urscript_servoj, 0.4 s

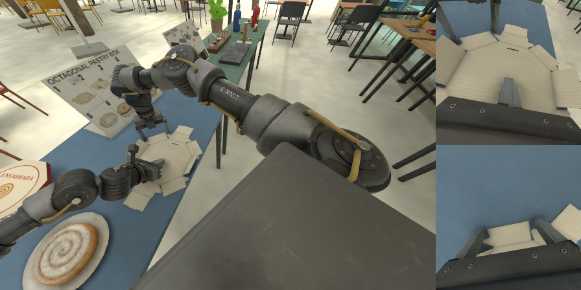R joints 96 4 -121 48 -70 24 -26, 665 -162 813, 0 0 -100, -28 -96 0, 103. L joints 70 17 -91 107 -33 -35 -89, 504 -99 817, 37 -68 -63, -88 -48 0, 0. Torso joints 646. Base. Camera 105 -51 1336, 46 -43 -78, -68 -73 0
servoj([1.6676, 0.0693, -2.1157, 0.8431, -1.2136, 0.4255, -0.4603]) # right
rq_move(16) # right
servoj([1.2162, 0.2904, -1.5877, 1.8755, -0.5829, -0.6195, -1.5449]) # left
rq_move(255) # left
set_torso([0.646])
set_base([0.000, 0.000, 0.0000])

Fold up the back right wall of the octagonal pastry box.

servoj([1.6635, 0.0643, -2.1214, 0.8298, -1.2115, 0.4311, -0.4662]) # right
rq_move(60) # right
servoj([1.2146, 0.2863, -1.5913, 1.8647, -0.5887, -0.6144, -1.5439]) # left
set_base([0.000, 0.000, -0.0003])
